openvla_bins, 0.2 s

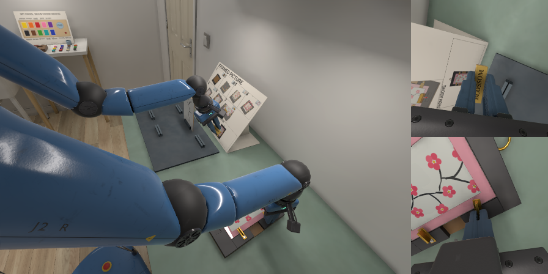R 209 264 618, -5 76 65, 98 -10 19, 3. L 42 -38 802, 33 58 74, -77 62 -14, 17. Base. Camera 624, 5 -76 -65

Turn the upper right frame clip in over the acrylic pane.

128 128 128 131 84 90 52 128 128 128 128 128 128 0 128 128 128
